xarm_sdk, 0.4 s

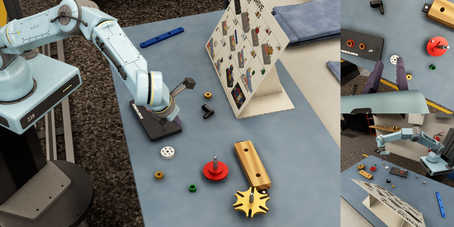R 733 36 138, 6 46 -89, 99 -15 -2, 31. Camera 1344 -786 1064, -46 60 -66, 83 56 -7
arm.set_servo_cartesian([733.2, 35.5, 138.5, -179.0, -27.5, 80.8])
arm.set_gripper_position(371)

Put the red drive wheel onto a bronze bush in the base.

arm.set_servo_cartesian([789.2, -0.6, 142.4, -179.6, -34.8, 41.6])
